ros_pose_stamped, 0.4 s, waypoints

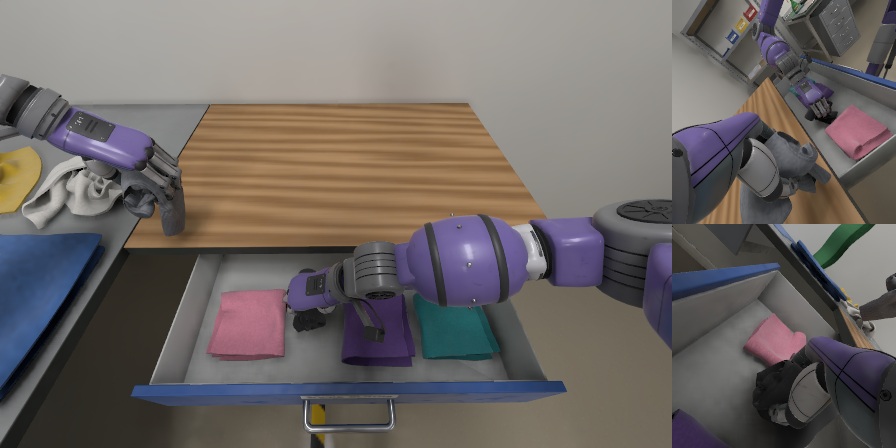R 401 50 709, 17 3 -98, 4 100 4, 29, tips 16 23 124, 21 68 126, 4 68 125, -13 63 122. L 510 300 931, 19 0 -98, 1 100 0, 27, tips 16 -26 124, 21 -68 125, 4 -68 125, -13 -64 122. Base. Head 0 50. Camera 183 0 1235, 64 0 -77, 0 -100 0
right_pose: {position: {x: 0.4010, y: 0.0501, z: 0.7087}, orientation: {x: 0.020, y: 0.996, z: 0.016, w: 0.087}}
right_gripper: {position: 0.0292}
right_thumb: {thumb_x: 0.0156, thumb_y: 0.0234, thumb_z: 0.1239}
right_index: {index_x: 0.0210, index_y: 0.0677, index_z: 0.1257}
right_middle: {middle_x: 0.0042, middle_y: 0.0676, middle_z: 0.1247}
right_ring: {ring_x: -0.0125, ring_y: 0.0630, ring_z: 0.1217}
left_pose: {position: {x: 0.5102, y: 0.3001, z: 0.9314}, orientation: {x: 0.006, y: 0.995, z: -0.002, w: 0.095}}
left_gripper: {position: 0.0268}
left_thumb: {thumb_x: 0.0155, thumb_y: -0.0262, thumb_z: 0.1238}
left_index: {index_x: 0.0206, index_y: -0.0683, index_z: 0.1252}
left_middle: {middle_x: 0.0038, middle_y: -0.0676, middle_z: 0.1249}
left_ring: {ring_x: -0.0127, ring_y: -0.0635, ring_z: 0.1221}
base: {forward: 0.0000, left: 0.0000, turn_left: 0.000}
head: {pan: -0.001, tilt: 0.871}

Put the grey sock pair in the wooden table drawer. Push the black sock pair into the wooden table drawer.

right_pose: {position: {x: 0.4299, y: 0.0408, z: 0.6826}, orientation: {x: 0.016, y: 0.994, z: 0.017, w: 0.104}}
right_gripper: {position: 0.0284}
right_thumb: {thumb_x: 0.0155, thumb_y: 0.0240, thumb_z: 0.1238}
right_index: {index_x: 0.0210, index_y: 0.0673, index_z: 0.1256}
right_middle: {middle_x: 0.0042, middle_y: 0.0674, middle_z: 0.1246}
right_ring: {ring_x: -0.0124, ring_y: 0.0627, ring_z: 0.1212}
left_pose: {position: {x: 0.5101, y: 0.3001, z: 0.9315}, orientation: {x: 0.006, y: 0.995, z: -0.002, w: 0.095}}
left_gripper: {position: 0.0263}
left_thumb: {thumb_x: 0.0155, thumb_y: -0.0265, thumb_z: 0.1238}
left_index: {index_x: 0.0206, index_y: -0.0682, index_z: 0.1251}
left_middle: {middle_x: 0.0038, middle_y: -0.0674, middle_z: 0.1249}
left_ring: {ring_x: -0.0126, ring_y: -0.0633, ring_z: 0.1219}
base: {forward: -0.0002, left: 0.0000, turn_left: 0.000}
head: {pan: -0.002, tilt: 0.868}
